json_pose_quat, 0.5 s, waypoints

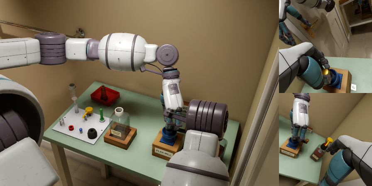R 484 -478 255, 0 0 -100, 100 0 0, 119, tips 21 -14 152, 30 130 154, 6 130 155. L 602 -292 166, 0 -1 -100, 65 76 0, 18, tips 24 -40 152, 34 -77 153, 8 -80 154. Camera -101 -635 918, 65 44 -62, 57 -82 0
{"right": {"position": [0.484, -0.478, 0.255], "rotation": [0.001, 0.707, 0.707, -0.001], "gripper": 0.119, "thumb": [0.021, -0.014, 0.152], "index": [0.030, 0.130, 0.154], "middle": [0.006, 0.130, 0.155]}, "left": {"position": [0.602, -0.292, 0.166], "rotation": [0.003, 0.349, 0.937, -0.003], "gripper": 0.018, "thumb": [0.024, -0.040, 0.152], "index": [0.034, -0.077, 0.153], "middle": [0.008, -0.080, 0.154]}}

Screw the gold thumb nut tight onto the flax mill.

{"right": {"position": [0.484, -0.479, 0.255], "rotation": [0.000, 0.707, 0.707, 0.000]}, "left": {"position": [0.603, -0.295, 0.167], "rotation": [-0.001, 0.394, 0.919, -0.004], "gripper": 0.025, "thumb": [0.024, -0.035, 0.153], "index": [0.034, -0.082, 0.154], "middle": [0.008, -0.085, 0.154]}}
